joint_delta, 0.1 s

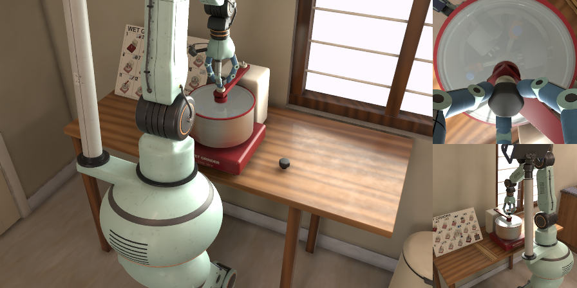R joints -4 -2 126 -1 48 -13, 331 21 285, 0 0 -100, 96 28 0, 30, tips 0 -22 146, 22 10 146, -21 10 146. Torso joints 278. Base. Camera -790 -527 979, 71 36 -61, 44 -90 -2

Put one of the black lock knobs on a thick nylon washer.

R500507496502497774485t500512495i481496492m514494494 B500500500
